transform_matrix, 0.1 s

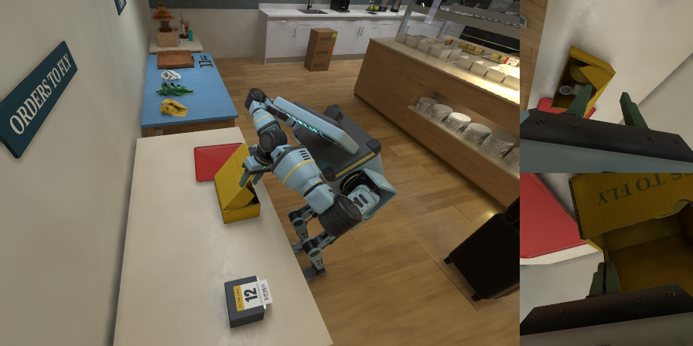R 508 -116 131, 88 -2 -47, 3 100 3, 2. L 529 119 249, 36 -9 -93, 90 31 32, 52. Base. Camera 712 734 893, -25 -69 -68, -95 30 5
right matrix: -0.469 0.034 0.883 0.508 0.042 0.999 -0.016 -0.116 -0.882 0.029 -0.470 0.131; gripper: 0.002
left matrix: -0.256 0.898 0.358 0.529 0.948 0.306 -0.090 0.119 -0.191 0.316 -0.929 0.249; gripper: 0.052
base: 0.000 0.000 0.000

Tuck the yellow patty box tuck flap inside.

right matrix: -0.473 0.033 0.880 0.509 0.039 0.999 -0.017 -0.116 -0.880 0.026 -0.474 0.130; gripper: 0.000
left matrix: -0.086 0.953 0.292 0.549 0.994 0.100 -0.034 0.106 -0.061 0.288 -0.956 0.271
